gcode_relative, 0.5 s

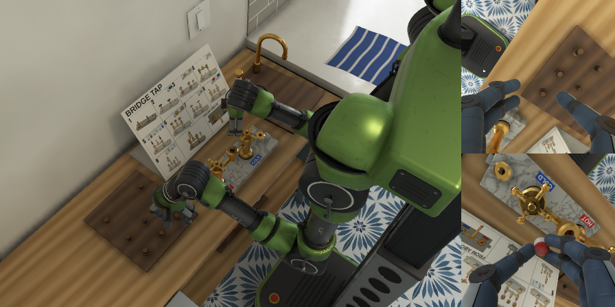R 504 -8 194, 5 7 -100, -70 71 2, 9, tips 0 -11 145, 12 17 146, -12 14 146. L 441 342 173, 0 0 -100, 83 55 0, 46, tips 0 32 145, 12 -31 147, -12 -30 146. Base. Camera -10 644 1262, 35 -44 -83, -78 -62 0

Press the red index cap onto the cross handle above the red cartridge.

T1 G91 G1 X-23.2 Y98.6 Z9.2 A0.4 B0.0 C0.2 S0.0
T2 G91 G1 X-0.3 Y0.1 Z0.0 A0.0 B0.0 C0.0 S45.9
